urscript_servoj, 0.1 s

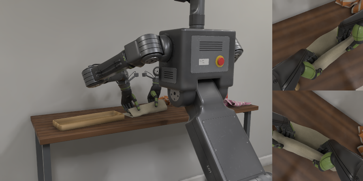R joints 52 19 -51 76 60 -96 42, 474 -73 34, -65 16 -74, 76 12 -64, 12, tips 15 32 124, 20 59 125, 4 59 125, -12 63 122, -27 70 110. L joints 63 32 -76 88 78 -75 63, 447 60 34, -61 -34 -72, -77 3 64, 15, tips 15 -35 124, 21 -72 125, 4 -57 125, -13 -61 121, -27 -62 109. Torso joints 404. Base. Camera -835 729 376, 88 -45 -16, -46 -89 0
servoj([0.9029, 0.3250, -0.8872, 1.3180, 1.0389, -1.6737, 0.7268]) # right
rq_move(222) # right
set_thumb([0.015, 0.032, 0.124]) # right
set_index([0.020, 0.059, 0.125]) # right
set_middle([0.004, 0.059, 0.125]) # right
set_ring([-0.012, 0.063, 0.122]) # right
set_little([-0.027, 0.070, 0.110]) # right
servoj([1.0942, 0.5529, -1.3336, 1.5336, 1.3635, -1.3057, 1.1051]) # left
rq_move(215) # left
set_thumb([0.015, -0.035, 0.124]) # left
set_index([0.021, -0.072, 0.125]) # left
set_middle([0.004, -0.057, 0.125]) # left
set_ring([-0.013, -0.061, 0.121]) # left
set_little([-0.027, -0.062, 0.109]) # left
set_torso([0.404])
set_base([0.000, 0.000, 0.0000])

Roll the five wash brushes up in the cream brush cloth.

servoj([0.9428, 0.2791, -0.8913, 1.1994, 1.0752, -1.7249, 0.6953]) # right
rq_move(223) # right
set_thumb([0.015, 0.031, 0.124]) # right
set_index([0.020, 0.058, 0.125]) # right
set_little([-0.027, 0.069, 0.110]) # right
servoj([1.0964, 0.5182, -1.3177, 1.4399, 1.4466, -1.3536, 1.0485]) # left
rq_move(217) # left
set_middle([0.004, -0.057, 0.124]) # left
set_ring([-0.013, -0.060, 0.121]) # left
